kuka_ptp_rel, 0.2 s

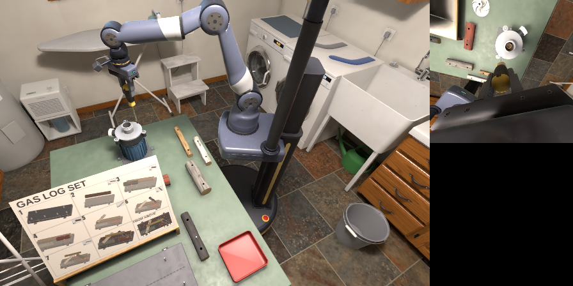R joints -9 32 63 1 85 128, 553 87 1169, 0 2 -100, 88 -48 -1, 31. Torso joints 572. Base. Camera 197 848 1724, 0 -68 -74, -100 -4 5

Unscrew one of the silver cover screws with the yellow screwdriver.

PTP_REL {A1 -0.87, A2 0.90, A3 0.33, A4 -0.67, A5 -1.15, A6 8.09}
GRIP(21.6)
